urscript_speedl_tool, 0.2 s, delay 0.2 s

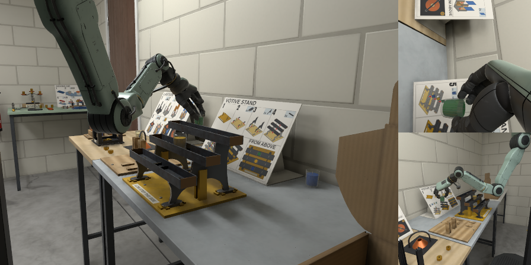R -4 141 1182, 57 81 -15, 29 -3 96, 36, tips 20 28 149, 31 82 150, 8 83 150, -13 51 67. Base. Camera 329, 0 18 98, 100 -1 0

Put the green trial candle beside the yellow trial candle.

speedl(in_tool([-0.132, -0.197, 0.005, 0.32, -0.03, 0.40]), a=5)
rq_move(208)
set_thumb([0.000, 0.000, 0.000])
set_index([0.000, 0.000, 0.000])
set_middle([0.000, 0.000, 0.000])
set_ring([0.000, 0.000, 0.000])
set_base([0.000, 0.000, 0.00])
